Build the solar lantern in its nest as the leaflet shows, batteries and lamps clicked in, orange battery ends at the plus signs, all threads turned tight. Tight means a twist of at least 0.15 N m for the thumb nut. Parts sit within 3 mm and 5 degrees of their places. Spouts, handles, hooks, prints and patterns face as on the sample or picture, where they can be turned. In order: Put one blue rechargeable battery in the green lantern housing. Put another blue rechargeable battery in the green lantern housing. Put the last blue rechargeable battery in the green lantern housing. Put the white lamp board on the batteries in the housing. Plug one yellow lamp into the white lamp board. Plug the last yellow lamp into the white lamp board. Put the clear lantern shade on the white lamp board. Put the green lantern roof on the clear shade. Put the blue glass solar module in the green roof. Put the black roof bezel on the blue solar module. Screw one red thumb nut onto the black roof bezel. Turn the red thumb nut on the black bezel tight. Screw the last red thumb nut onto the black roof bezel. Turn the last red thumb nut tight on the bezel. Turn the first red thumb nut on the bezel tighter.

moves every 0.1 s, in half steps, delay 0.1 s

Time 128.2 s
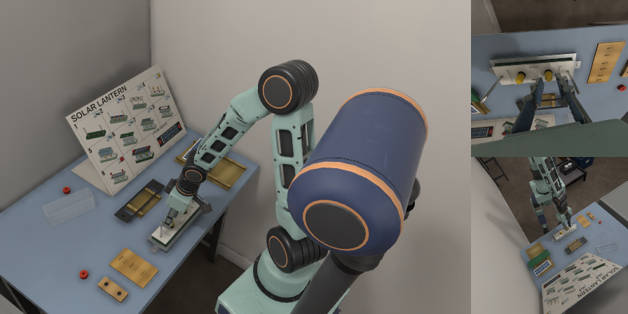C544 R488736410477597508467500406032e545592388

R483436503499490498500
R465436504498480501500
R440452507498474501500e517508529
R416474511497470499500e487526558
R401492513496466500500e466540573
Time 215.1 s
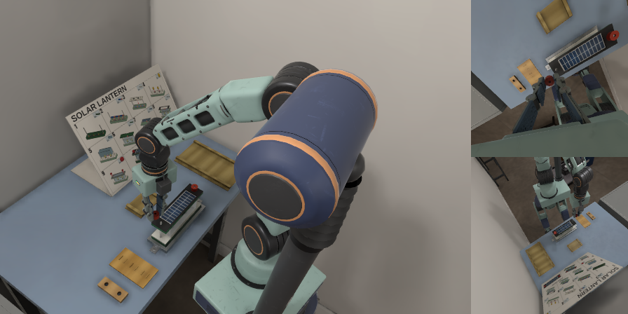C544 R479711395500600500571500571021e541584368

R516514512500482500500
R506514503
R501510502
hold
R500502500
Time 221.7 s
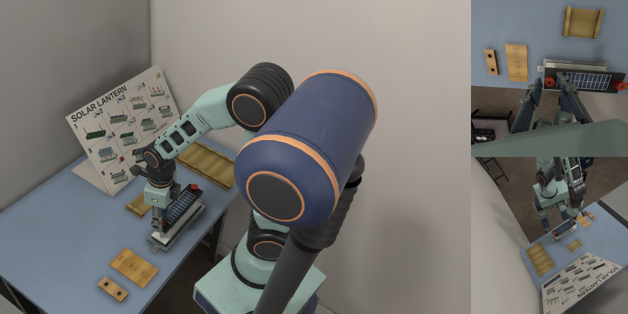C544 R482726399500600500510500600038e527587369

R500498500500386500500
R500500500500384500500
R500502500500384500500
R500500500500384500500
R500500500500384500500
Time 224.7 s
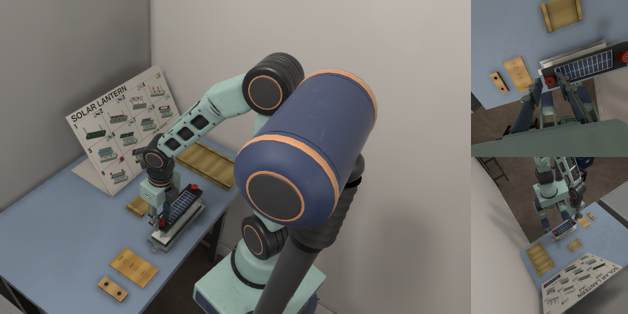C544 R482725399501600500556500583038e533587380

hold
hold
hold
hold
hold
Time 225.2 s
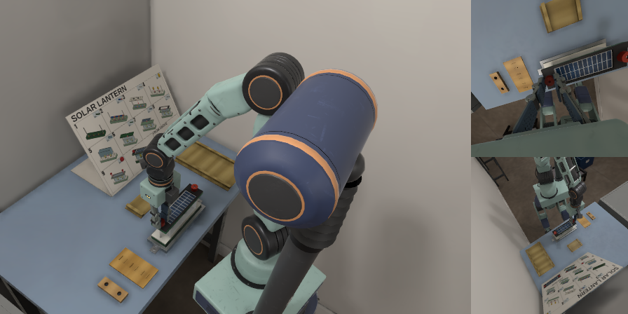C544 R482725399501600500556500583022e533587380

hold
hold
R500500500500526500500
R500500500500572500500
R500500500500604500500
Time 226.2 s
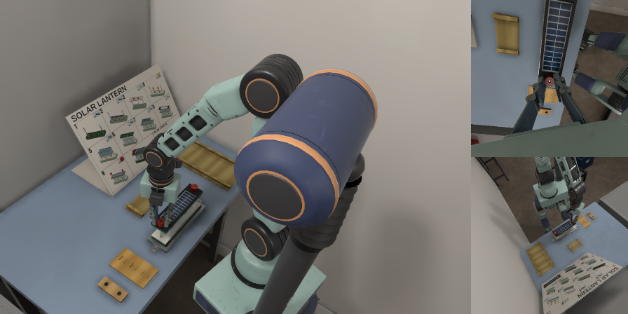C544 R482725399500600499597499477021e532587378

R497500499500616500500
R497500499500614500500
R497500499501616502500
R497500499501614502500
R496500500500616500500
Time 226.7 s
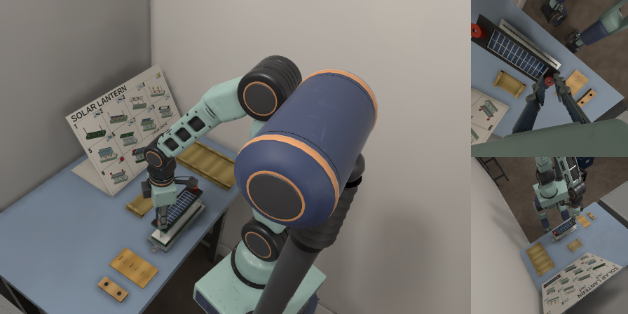C544 R482725399500600499525500403021e531587376

R497500502500614500500
R497500502500614500500
R498500501503614501500
R498500501503614501500
R499500503501614502500
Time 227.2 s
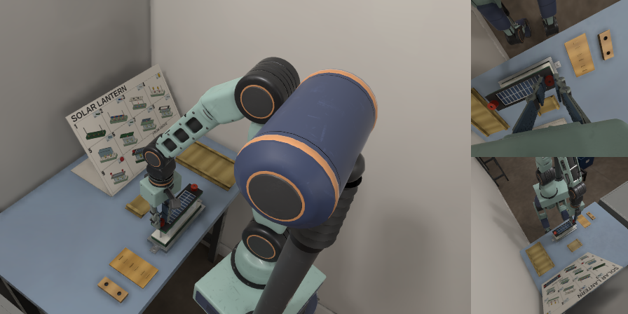C544 R482725399500600500428500431021e530587374

R499500503500616500500
R499500503500614500500
R498500501501616502500
R498500501501616502500
R498500501501616502500
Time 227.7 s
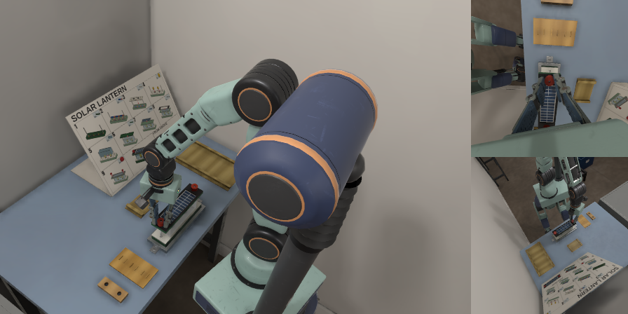C544 R482726399500600500405500531021e529587372

R498500501500616500500
R500500500500614500500
R500500500501616502500
R500500500501614502500e492500486
R500500500500616500500
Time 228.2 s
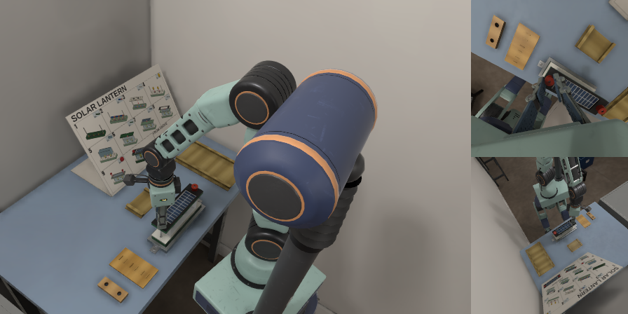C544 R482726399500600500483500598021e528587370

R500500500500590500500
R500500500500542500500
hold
R499500498500500500500
hold
hold
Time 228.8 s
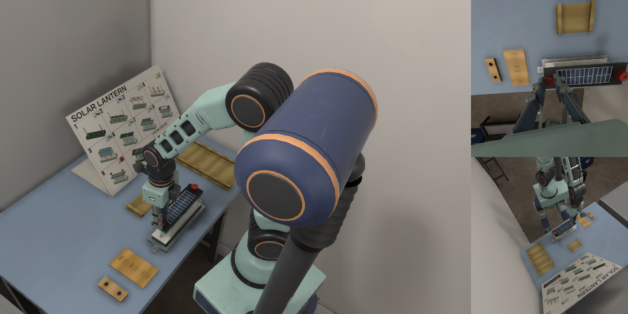C544 R482726399501600500533500594021e526587368

R500500500500500500517
hold
hold
hold
R500500500500498500500
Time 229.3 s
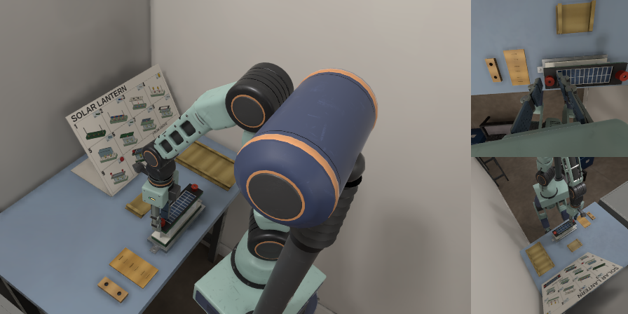C544 R482726399501600500533500594039e526587368

R500500500500466500500
R497500499500420500500
R498500501500392500500
R500500500500386500500
R502500499500386500500
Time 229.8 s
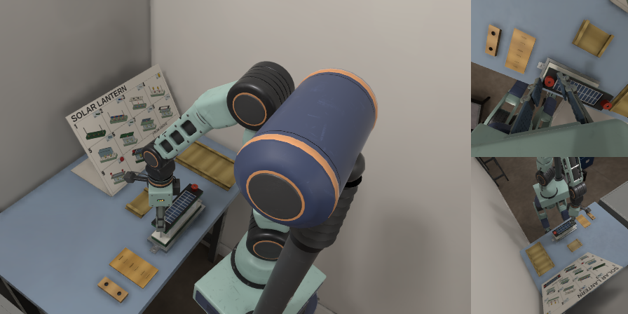C544 R481726399500600500474500596039e527587369

R500500500500386500500
R500500500500386500500
R500498500499386498500
R500498500499384498500
R500500500500386500500
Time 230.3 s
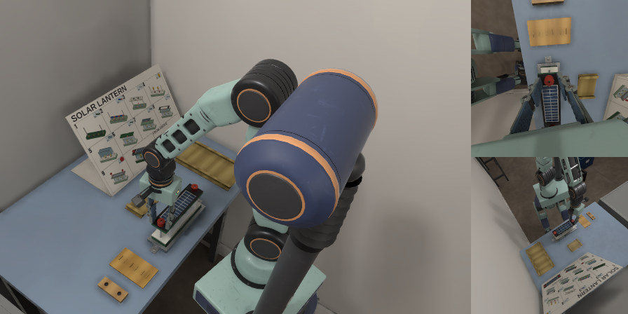C544 R482725399500600500403500523039e528586371

R500500500500384500500
R500500500500386500500
R500500500500384500500
R500500500500384500500
R499500498499384498500
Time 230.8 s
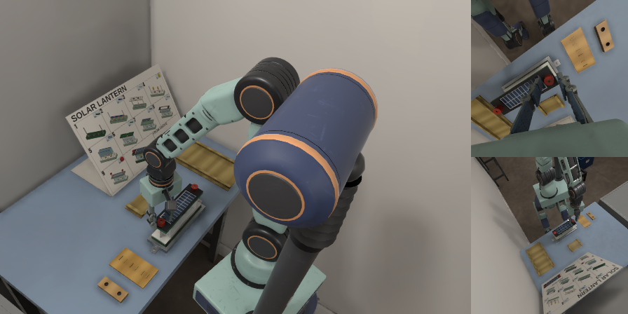C544 R482725399500600500442500419039e530586373

R500500500499386498500
R500500500500386500500
R500498500500384500500
R500498500500386500500
R500500500500386500500
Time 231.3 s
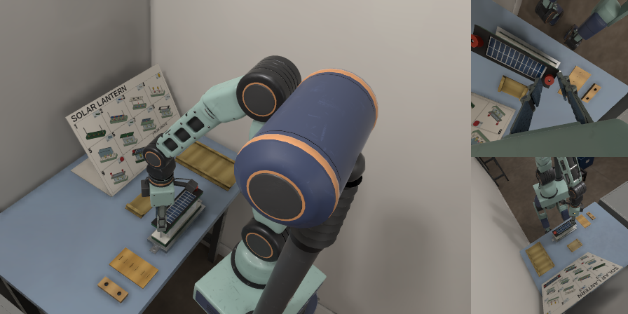C544 R481725399500600500534500406039e530586375

R500500500500386500500
R500500500500384500500
R500500500500386500500
R500500500500384500500
R500500500500384500500
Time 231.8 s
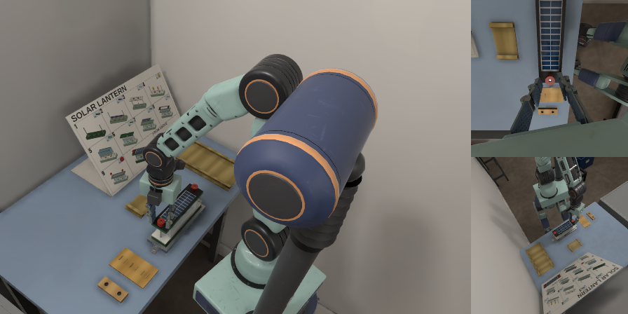C544 R481725399500600500599500485039e532586377

R500500500500384500500
R500500500500384500500
R500500500500386500500
R500498500500420500500
R500498500500464500500
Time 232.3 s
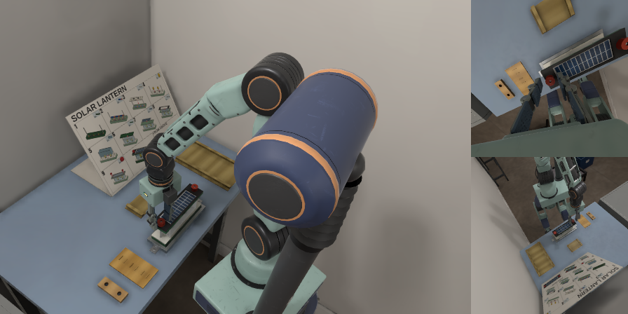C544 R481725399500600500563500578039e533587379

hold
hold
R501500502500502500461
R501500502500508500500
R501500502500548500500
R500502500500590500500
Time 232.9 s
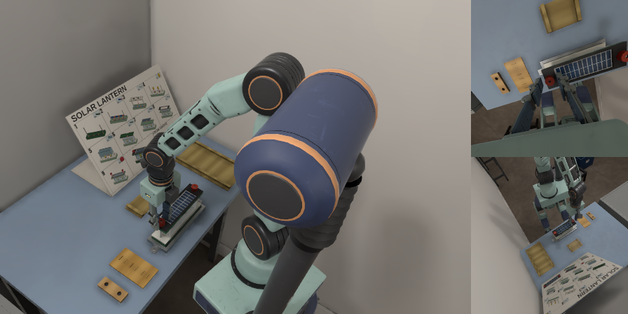C544 R482725399500600500558500581031e533587380

R502502499500610500500
R502500499500614500500
R502502499500616500500
R500502500500614500500
R500502500500616500500
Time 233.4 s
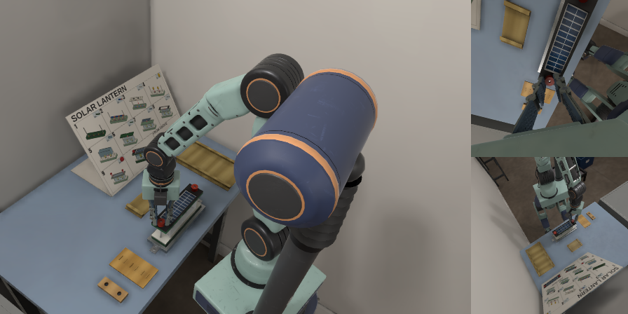C544 R482725399500600500600500498021e532586377

R500502500500614500500
R500502500500614500500
R500502500500614500500
R500502500500614500500
R498502501500616500500
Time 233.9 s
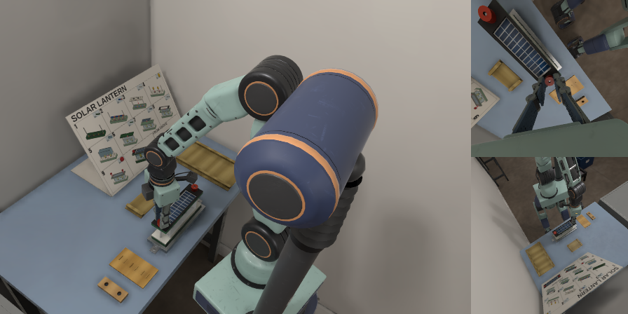C544 R482725399500600500537500407021e531586375

R498502501500616500500
R498502501500616500500
R498502501500616500500
R498502501500614500500
R498502501500616500500
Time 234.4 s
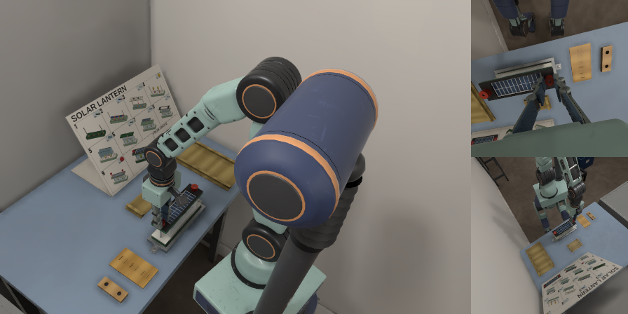C544 R482725399500600500435500424021e530586373

R498502501500614500500
R498502501500614500500
R499502503500616500500
R499502503500616500500
R499502503500616500500
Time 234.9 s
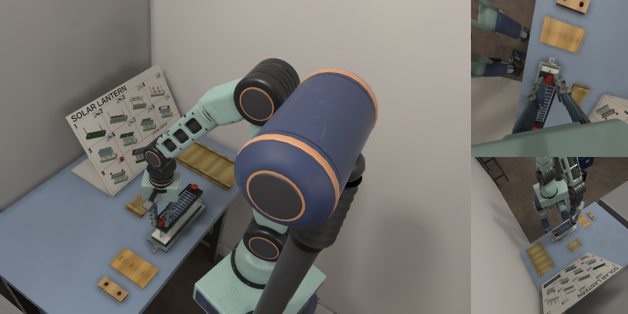C544 R482725398500600500400500510021e529586372

R498502501500616500500
R498502501500616500500
R499502503500614500500
R499502503500614500500
R501502502500616500500
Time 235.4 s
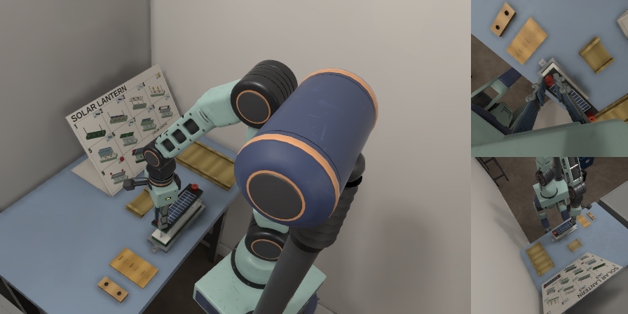C544 R482725399500600500461500592021e528586370

R500502500500608500500
R500502500500568500500
R500502500500524500500
hold
hold
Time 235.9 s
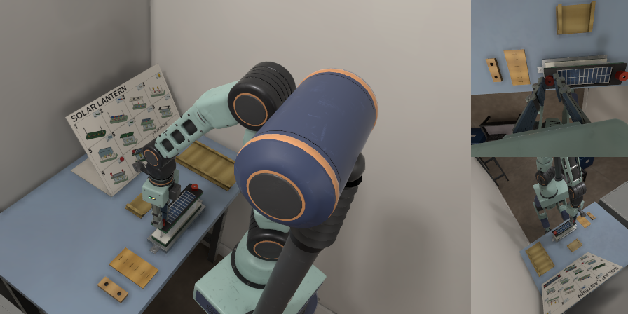C544 R482725399500600500534500594021e527587369

R500502500500498500517
hold
hold
hold
R500500500500492500500
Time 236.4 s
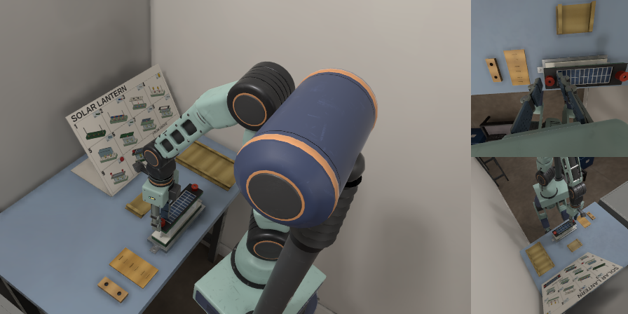C544 R482725399500600500533500594038e527587369

R500500500500452500500
R502500499500410500500
R502498499500390500500
R500500500500384500500
R500500500500386500500
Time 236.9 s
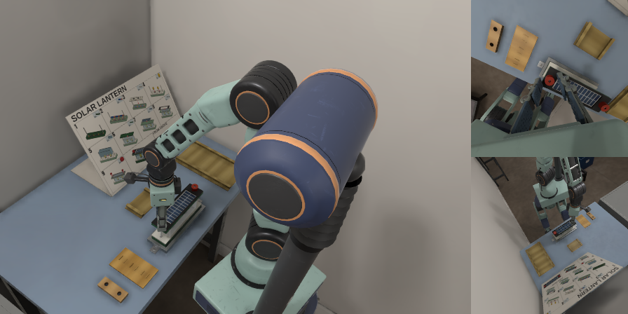C544 R482725399500600500457500590038e528586370

R500500500500386500500
R500500500500384500500
R500500500500386500500
R500500500500386500500
R500500500500384500500
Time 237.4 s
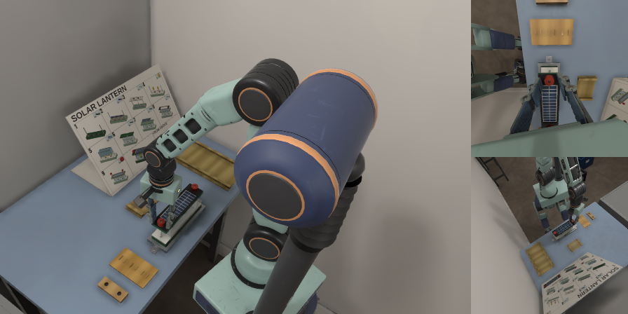C544 R482725399500600500401500517038e529586372

R500500500500384500500
R500500500500386500500
R500500500500386500500
R500500500500386500500
R500500500500386500500
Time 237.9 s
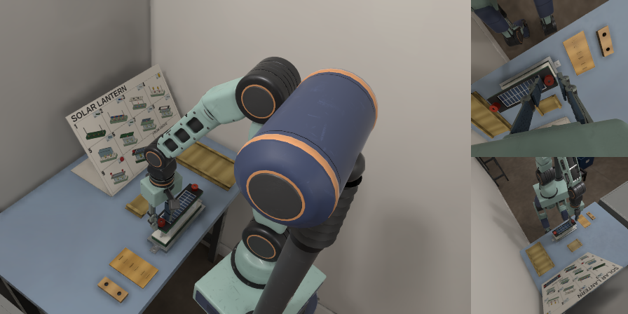C544 R482725399500600500439500421038e530586373

R500500500500388500500
R500500500500386500500
R500500500500384500500
R500500500502388499500
R500500500502386499500
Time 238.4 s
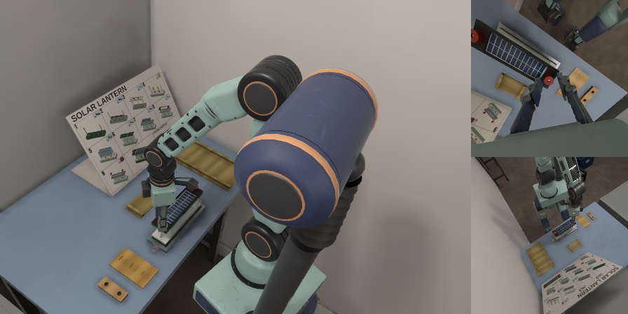C544 R482725399500600499540500408038e531586375

R500500500500384500500
R501500502500386500500
R500500500500386500500
R500500500500384500500
R500500500500386500500
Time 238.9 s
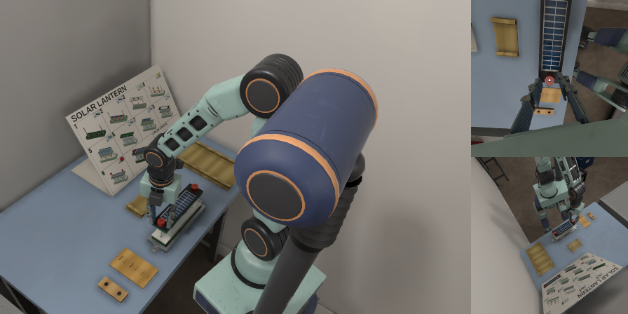C544 R482725399500600500600500502038e532587378

R500500500500384500500
R500500500500386500500
R500500500500392500500
R500500500500432500500
hold
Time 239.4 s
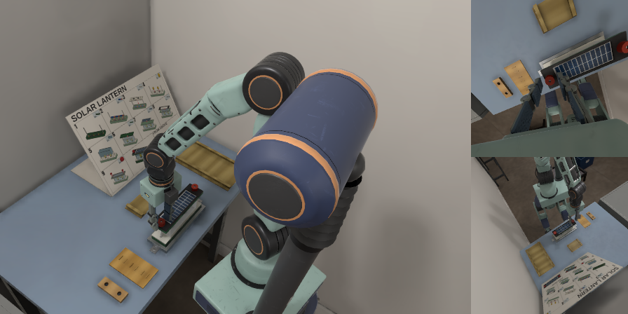C544 R482725399500600500560500580038e533587380

hold
hold
R500500500500500500462
hold
hold
hold
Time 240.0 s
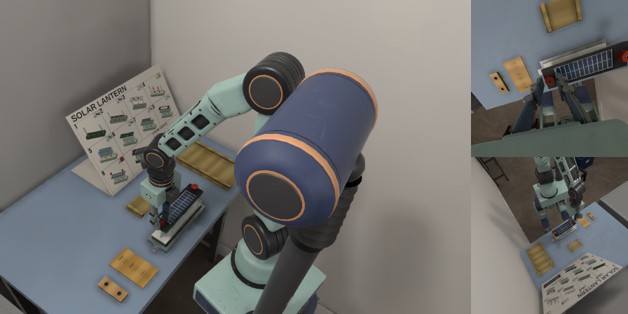C544 R482725399500600500557500583025e533587380

hold
hold
hold
hold
R500500500500526500500
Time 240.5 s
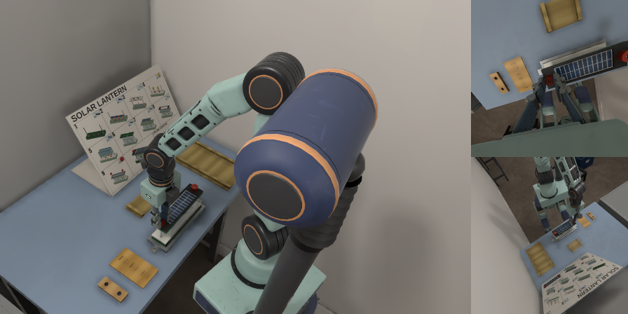C544 R482725399500600500557500582021e533587380

R500500500500572500500
R500500500500602500500
R500500500500614500500
R500500500500614500500
R500500500500614500500
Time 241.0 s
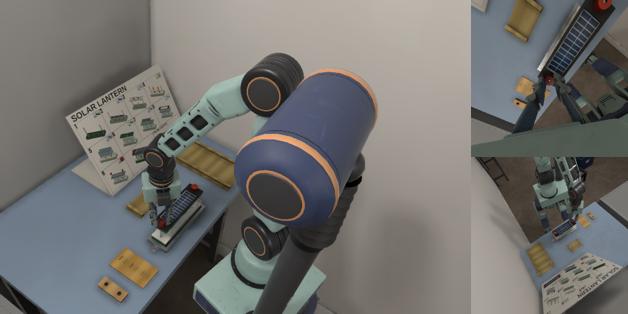C544 R482725399500600500600500509021e532587378

R498500501500616500500
R498500501500614500500
R498500501500614500500
R498500501500614500500
R498500501500614500500
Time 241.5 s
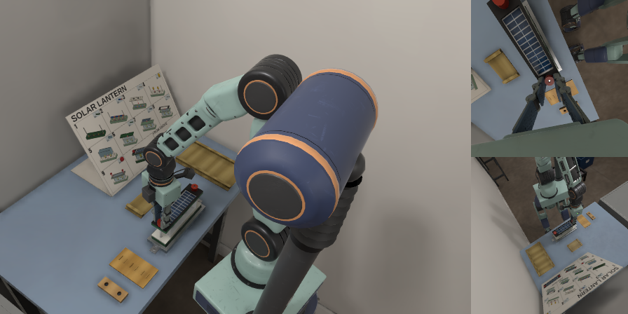C544 R482725399501600499555499417021e531587376

R498502501501616502500
R498502501501614502500
R498502501501616502500
R499500503500614500500
R499502503501616502500
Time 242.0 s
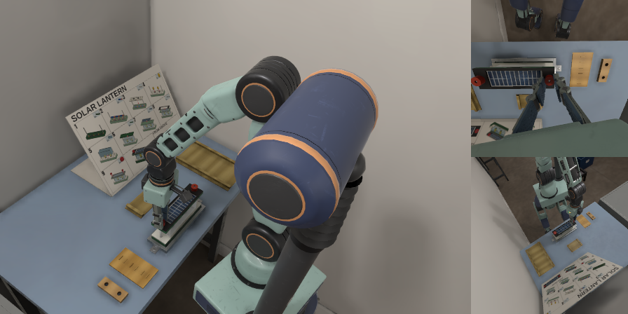C544 R482725399500600499453500412021e530586374

R499502503501614502500
R499502503501616502500
R499500503500616500500
R499502503500614500500
R499502503500616500500
